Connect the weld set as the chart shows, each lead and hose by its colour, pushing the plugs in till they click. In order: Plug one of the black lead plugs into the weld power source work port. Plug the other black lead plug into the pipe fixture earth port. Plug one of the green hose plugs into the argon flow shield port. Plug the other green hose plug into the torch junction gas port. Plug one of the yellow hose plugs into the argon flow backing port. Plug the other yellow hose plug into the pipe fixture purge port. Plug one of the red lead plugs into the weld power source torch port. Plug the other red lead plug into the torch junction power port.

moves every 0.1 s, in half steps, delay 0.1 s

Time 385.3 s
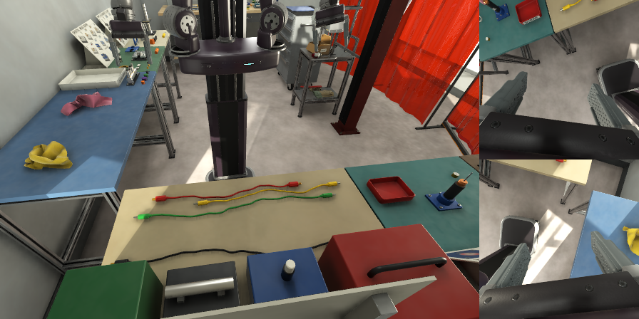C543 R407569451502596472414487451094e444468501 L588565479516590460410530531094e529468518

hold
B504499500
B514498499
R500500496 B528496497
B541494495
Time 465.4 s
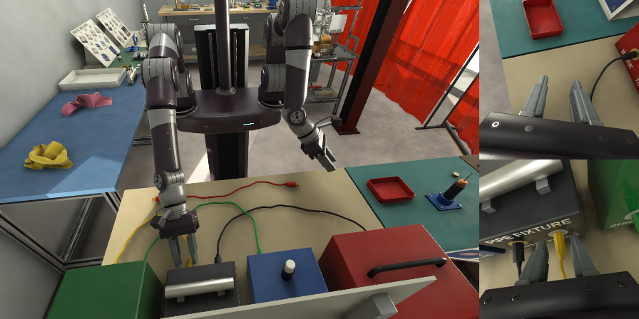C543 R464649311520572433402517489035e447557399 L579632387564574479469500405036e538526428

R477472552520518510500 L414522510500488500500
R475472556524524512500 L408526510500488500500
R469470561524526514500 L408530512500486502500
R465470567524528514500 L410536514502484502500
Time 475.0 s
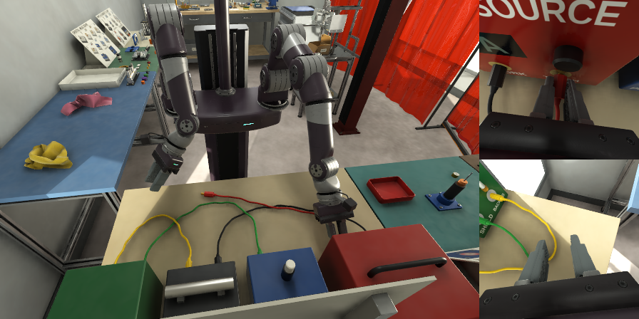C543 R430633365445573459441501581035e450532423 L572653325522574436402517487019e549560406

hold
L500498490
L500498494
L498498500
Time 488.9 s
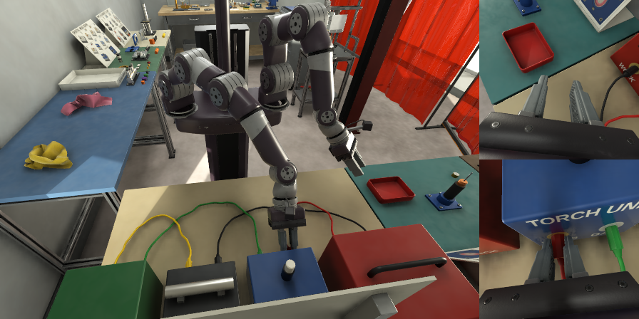C543 R535652318509574434401500487019e492568397 L602633382560572465449500414036e549534436

hold
hold
hold
R496492510
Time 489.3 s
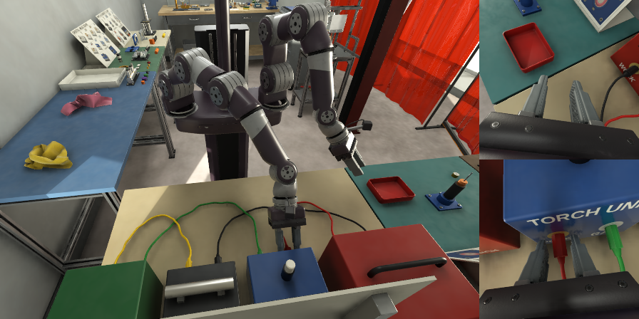C543 R535652319509574434401500487036e492568397 L602633382560572465449500414036e549534436

R494480524
R491464542
R491450556
R489440566
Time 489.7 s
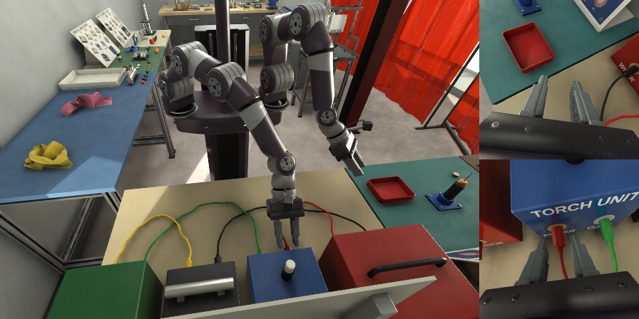C543 R534647325509574434401500487036e491562400 L602633382560572465449500414036e549534436

R487436570
R487432572
R489432572
R489442564
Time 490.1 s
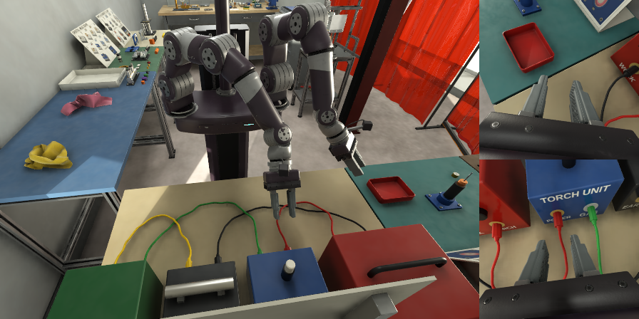C543 R532633339509574433401501487036e487548411 L602633382560572465449500414036e549534435

R489454552
R493470534
hold
hold
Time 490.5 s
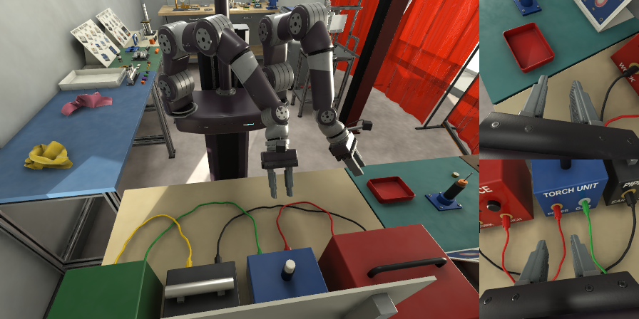C543 R531625348509574434401501487036e483538419 L602633382560572465449500414036e549534435

hold
R496498502
hold
hold
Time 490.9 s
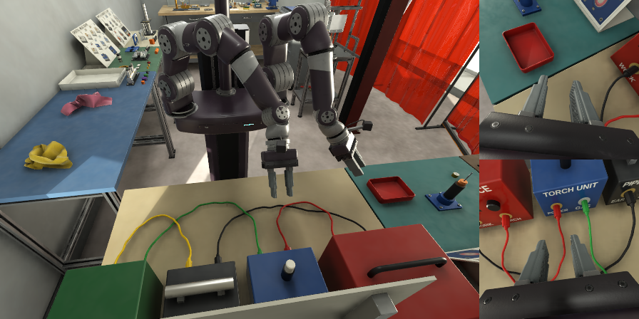C543 R531625349509575434401500487036e483538419 L602633382560572465449500414036e549534435

hold
hold
hold
hold
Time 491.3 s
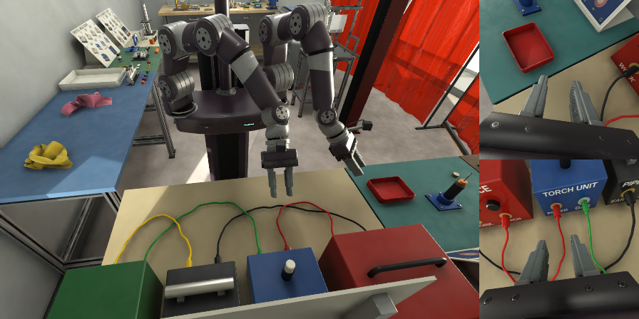C543 R531625349509575434401500487036e483538419 L602633382560572465449500414036e549534435

hold
hold
hold
hold
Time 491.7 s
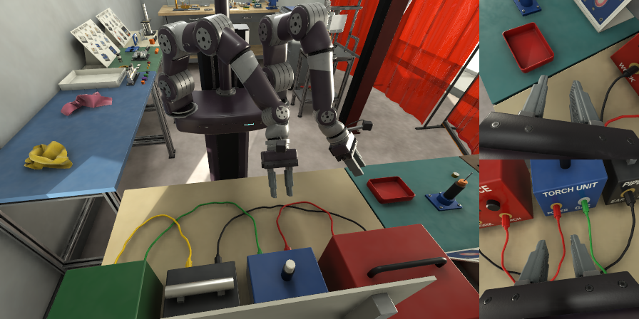C543 R531625349509575434401500487036e483538419 L602633382560572465449500414036e549534435

done
